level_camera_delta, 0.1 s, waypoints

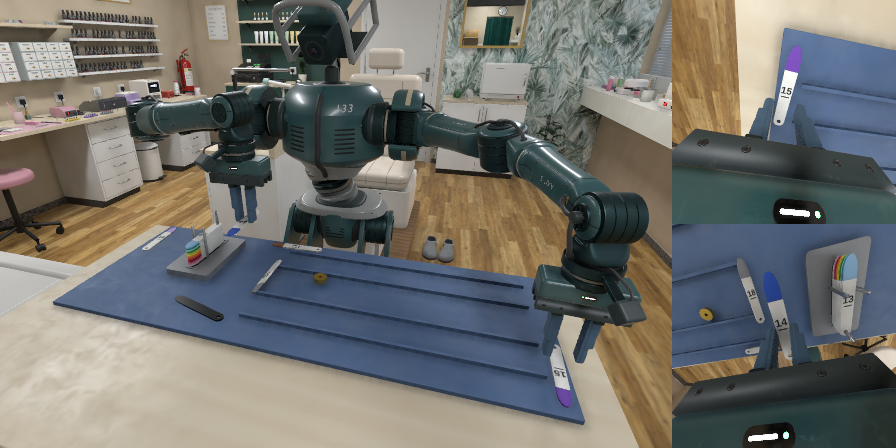R -184 318 711, 1 100 0, -96 1 26, 17. L 329 397 420, 1 100 1, -94 0 34, 30. Base. Camera 442, 0 43 90, 100 0 0

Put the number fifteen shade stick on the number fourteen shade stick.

R422496527503499500483 L500500500500500500500 B500500500
